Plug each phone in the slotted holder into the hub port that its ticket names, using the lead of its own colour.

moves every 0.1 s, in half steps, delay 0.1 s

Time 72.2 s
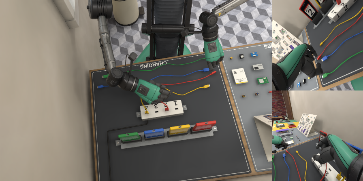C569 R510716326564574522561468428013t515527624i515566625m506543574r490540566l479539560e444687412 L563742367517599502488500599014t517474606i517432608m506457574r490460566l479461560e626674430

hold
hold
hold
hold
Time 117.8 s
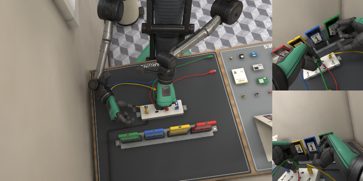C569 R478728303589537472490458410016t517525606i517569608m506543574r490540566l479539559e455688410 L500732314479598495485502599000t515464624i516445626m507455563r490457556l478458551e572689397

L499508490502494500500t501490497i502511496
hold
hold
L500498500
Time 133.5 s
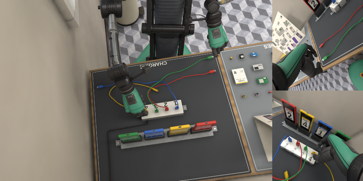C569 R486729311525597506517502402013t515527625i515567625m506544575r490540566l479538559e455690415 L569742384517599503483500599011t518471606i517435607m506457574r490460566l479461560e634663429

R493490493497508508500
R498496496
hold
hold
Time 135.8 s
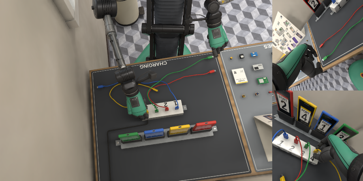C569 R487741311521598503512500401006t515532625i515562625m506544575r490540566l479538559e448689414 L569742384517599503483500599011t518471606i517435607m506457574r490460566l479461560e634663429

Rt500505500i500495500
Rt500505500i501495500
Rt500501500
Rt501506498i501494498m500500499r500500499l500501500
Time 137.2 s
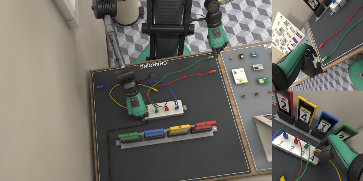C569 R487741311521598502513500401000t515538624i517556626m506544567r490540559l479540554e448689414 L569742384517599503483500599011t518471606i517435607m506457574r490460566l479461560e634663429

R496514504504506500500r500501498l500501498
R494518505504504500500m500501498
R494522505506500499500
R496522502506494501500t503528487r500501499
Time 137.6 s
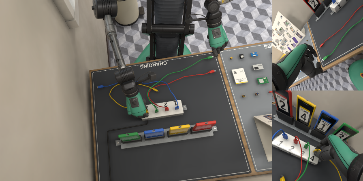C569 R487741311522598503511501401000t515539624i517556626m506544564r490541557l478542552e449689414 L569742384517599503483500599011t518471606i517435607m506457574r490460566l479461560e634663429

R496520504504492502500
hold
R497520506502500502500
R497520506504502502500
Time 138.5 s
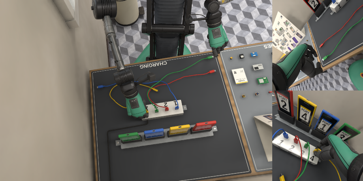C569 R487742310522597505514502401000t516539624i517556625m506545563r490542556l478542551e448688413 L569742384517599503483500599011t518471606i517435607m506457574r490460566l479461560e634663429

R500504502
R500500500
R500498500500500500500
R500498500
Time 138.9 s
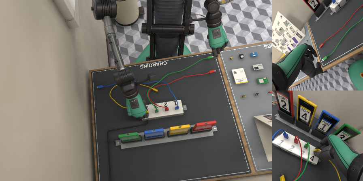C569 R487741310522597506514503401000t515539624i517556625m506545563r490542556l478542551e448688412 L569742384517599503483500599011t518471606i517435607m506457574r490460566l479461560e634663429

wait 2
Rt501515495i502485495
Rt501500500i500499500
Rt500499500i500501500
Rt500499500i500501500
Rt500499499i500502499
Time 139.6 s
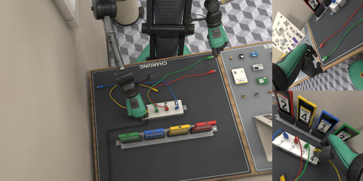C569 R487741310522597506514503401000t515537625i516557626m506545563r490542556l478542551e448688412 L569742384517599503483500599011t518471606i517435607m506457574r490460566l479461560e634663429

Rt500498499i500502499
Rt500491499i499509499m500498503r500500503l501498502
Rt500491500m500498504r500499504l501498503
Ri499506500m500499508r500497504l501498506
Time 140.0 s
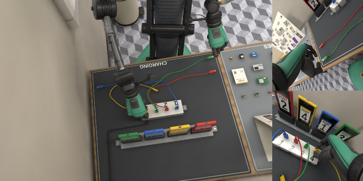C569 R487741310522597506514503401004t515534624i516561625m506545564r490542557l478541551e448688412 L569742384517599503483500599011t518471606i517435607m506457574r490460566l479461560e634663429

Rr500499505
Rl500499503
Rm500500502r500500504l500500502
R500496500m500500502l500500502
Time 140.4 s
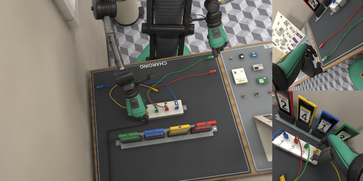C569 R487741310522597506514503401013t515527624i516567625m506543571r490541563l479539557e448688412 L569742384517599503483500599011t518471606i517435607m506457574r490460566l479461560e634663429

R498490500t500501500m500500502
R496480500r500500502
R492468499m500501502
R490454503
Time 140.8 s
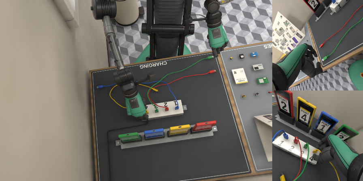C569 R487739310522597506514503401013t515527624i516567625m506543573r490540565l479539559e448688412 L569742384517599503483500599011t518471606i517435607m506457574r490460566l479461560e634663429

R487442509
R486438517
R488442521
R490456523
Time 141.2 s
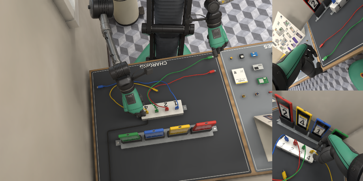C569 R484728312522597505514502401013t515528624i516567625m506544575r490540566l479539559e444688414 L569742384517599503483500599011t518471606i517435607m506457574r490460566l479461560e634663429

R494470519
R495482511
hold
hold
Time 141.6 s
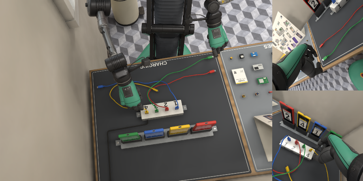C569 R483721316522597505514502401013t515528624i516567625m506544575r490540566l479539559e442688416 L569742384517599503483500599011t518471606i517435607m506457574r490460566l479461560e634663429

R500500500
hold
Re512504501
R500498500e531510505
Re547516508
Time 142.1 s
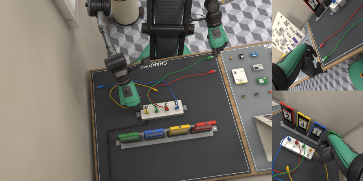C569 R483721316522597506514503401013t515528624i516567625m506544575r490540566l479539559e442688416 L569742384517599503483500599011t518471606i517435607m506457574r490460566l479461560e634663429

Re553514507
hold
hold
R498500498
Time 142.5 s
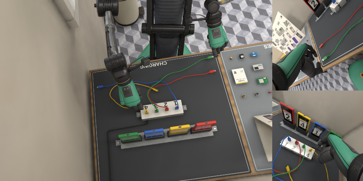C569 R483721316522597506514503401013t515528624i516567625m506544575r490540566l479539559e451691418 L569742384517599503483500599011t518471606i517435607m506457574r490460566l479461560e634663429

hold
hold
L502510498500498500500
L501522494500496500500
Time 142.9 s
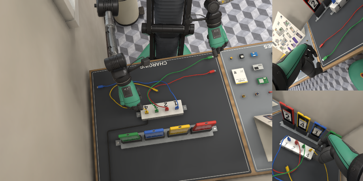C569 R483721316522597506514503401013t515528624i516567625m506544575r490540566l479539559e451691417 L569742384517599503483500599011t518471606i517435607m506457574r490460566l479461560e634663429

L503538488500494498500
L503548486500492498500
L503546488
L501536494500496500500
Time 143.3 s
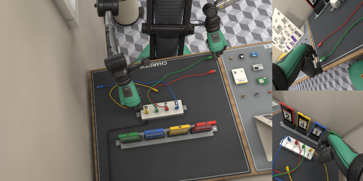C569 R483721316522597506514503401013t515528624i516567625m506544575r490540566l479539559e451691417 L570749382518598504479500598011t518471606i517435607m506457574r490460566l479461560e631667429

L502526498
L500520500e495508494
L500512500
L500508500
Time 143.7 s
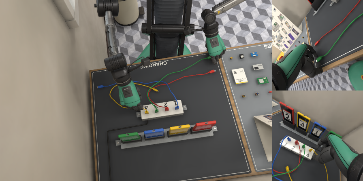C569 R483721316522597506514503401013t515528624i516567625m506544575r490540566l479539559e451691417 L570755381517598504477500597011t518471606i517435607m506457574r490460566l479461560e629670429

L500504500
Li500499501
hold
Lt500501500
Lt500497500i500501501
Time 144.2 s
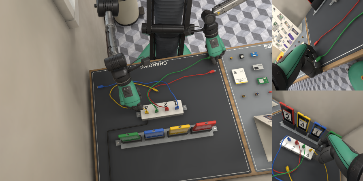C569 R483721316522597506514503401013t515528624i516567625m506544575r490540566l479539559e451691417 L570756381517598504477500597011t518471606i518435607m506457574r490460566l479461560e629670429

Lt500495500i500504501
hold
Li500504501
Lt500498500i500504501
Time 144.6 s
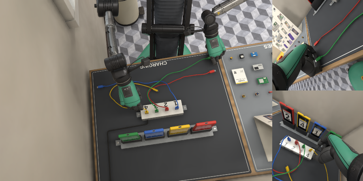C569 R483721316522597506514503401013t515528624i516567625m506544575r490540566l479539559e451691417 L570756380517598504477501597005t518467606i518438607m506457574r490460566l479461560e629670429

Li500504501
Lt500498500i500504501
Lt500498500i500500501
Lt500499499i500502499r500500499
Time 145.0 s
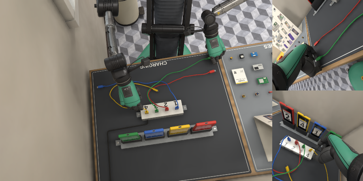C569 R483721316522597506514503401013t515528624i516567625m506544575r490540566l479539559e451691417 L570756380517598503477501597002t517466607i518440608m506457574r490460566l479461560e629670429

Lt501496497i501505497m500500497r500500497l500500497
Lt501493496i502509496
L500502504m500500497r500500497l501500497
R500498502498498496500e488498503 L498498504m500500497r500500497l501499498
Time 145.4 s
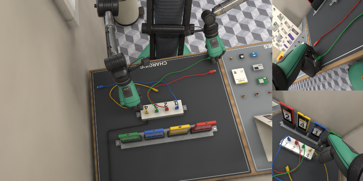C569 R483721316522597506514503401013t515528624i516567625m506544575r490540566l479539559e451691417 L570756380517598504477501597001t518465605i519441607m506456571r490460563l479461557e629670429

R500496504497494492500e478496504 L498488502t500493496m500500497l501499498
R498494504497490488500 L496478498502502502500t501492496i501509496m500500497r500500497l500500498
R498492504495488486500e478496506 L489470489503506506500t500495497i500506497m500500497r500500497l500500498
R499492506492488483500 L478466480505510512500t500497499i500504499m500500497l500500498
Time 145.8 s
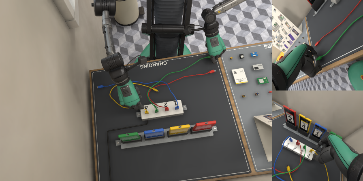C569 R483720316527596505519500402013t515528624i516567625m506544575r490540566l479539559e448690418 L570753381517599505478499598001t518465606i519441607m506456568r490460560l479460554e629669429

R501492506492486481500 L465464469508514517500m500500497r500499497l500499498
R501492506494484480500 L456466462510518521500
R498492504494484480500 L448468455512522525500i501504498m500499498l500499499
R498492504492484481500 L445470451514524525500r499499499l500499499
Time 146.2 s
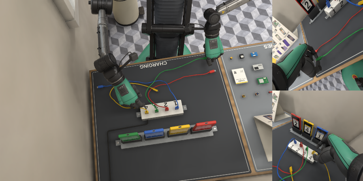C569 R483719317537593503527493404013t515528624i516567625m506544575r490540566l479539559e444690420 L563747375507599508487493599001t518465606i518442608m506456565r490459557l479459552e631667425

R498492504492486481500 L443472451515524527500
R501492506492486481500 L445472451515524527500t501495498i501505497r500498499
R501492506494484480500 L445472451513524529500t501494497i501506496
R499492506494484480500 L443472451513524529500i501507496m500500499r500499499
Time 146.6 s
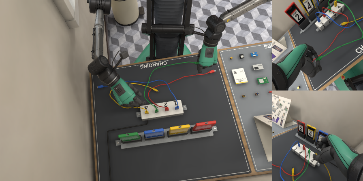C569 R484717318551586503536482408013t515528624i516567625m506544575r490540566l479539559e443690421 L549741365490597520509481598002t518465606i519442608m506455564r490458556l478458551e631666417

R498490504492484481500 L443474451515524527500t501492497
R500490504492486479500 L443474449515524527500t501491496i502508495
R500492504492486479500 L439474447515524527500
R498492504494484480500 L435474446513524529500i502509495
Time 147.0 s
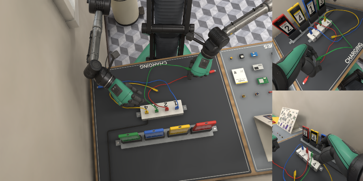C569 R484714319562578504542471414013t515528624i516567625m506544575r490540566l479539559e443689420 L537735355476592533530475592001t518465606i519442608m506455563r490457556l478458551e627668408

R498492504492484483500 L430474440513524529500
R500492504492484481500 L426476437515524527500
R500494504494486480500 L422476435515524527500
R498492504494486480500 L422478437515524527500
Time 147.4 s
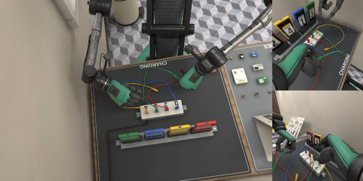C569 R484713320570571507546462420013t515528624i516567625m506544575r490540566l479539559e444689417 L524730345467583545547474584001t518465606i519442608m506455563r490457556l478458551e617672396

R498494504495488484500 L422478435513522527500
R498494502495490488500 L424478437513522527500
R500496502497492492500 L430478442510520525500
R500498502497494494500 L441482451510518521500
